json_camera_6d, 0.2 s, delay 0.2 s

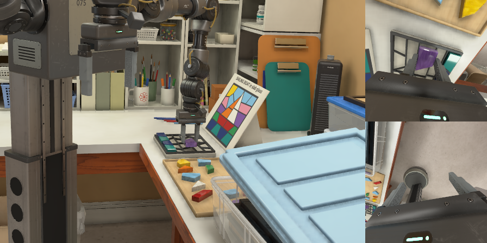R -144 -72 1055, -5 97 25, -59 18 -79, 110. L 28 72 2132, -5 97 25, -96 3 -29, 42. Base. Camera 673, 5 -97 -25
{"right": {"position": [-0.144, -0.072, 1.055], "rotation": [0.807, 0.187, -0.561, -0.589, 0.178, -0.788], "gripper": 0.110}, "left": {"position": [0.028, 0.072, 2.132], "rotation": [0.288, 0.255, -0.923, -0.956, 0.030, -0.290], "gripper": 0.042}, "base": [0.000, 0.000, 0.000]}

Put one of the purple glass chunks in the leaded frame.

{"right": {"position": [-0.144, -0.071, 1.055], "rotation": [0.807, 0.187, -0.561, -0.589, 0.178, -0.788], "gripper": 0.110}, "left": {"position": [0.027, 0.092, 2.136], "rotation": [0.283, 0.262, -0.923, -0.958, 0.023, -0.287], "gripper": 0.032}, "base": [0.000, 0.000, 0.000]}
